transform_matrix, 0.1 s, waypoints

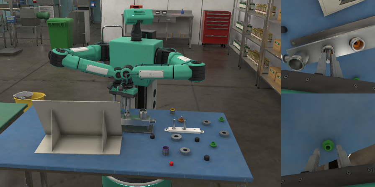R 310 -17 895, 0 0 -100, 0 -100 0, 42. L 508 129 972, 0 0 -100, -17 -98 0, 11. Base. Camera 1953 747 1634, -88 -33 -34, -36 93 2
right matrix: 1.000 0.000 0.002 0.310 0.000 -1.000 0.003 -0.017 0.002 -0.003 -1.000 0.895; gripper: 0.042
left matrix: 0.985 -0.173 0.004 0.508 -0.173 -0.985 0.000 0.129 0.004 0.000 -1.000 0.972; gripper: 0.011
base: 0.000 0.000 0.000

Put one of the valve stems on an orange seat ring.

right matrix: 1.000 0.000 -0.001 0.311 0.000 -1.000 -0.001 -0.017 -0.001 0.001 -1.000 0.895
left matrix: 0.985 -0.172 0.009 0.508 -0.172 -0.985 0.000 0.129 0.009 -0.002 -1.000 0.972; gripper: 0.034
base: 0.001 0.000 0.000
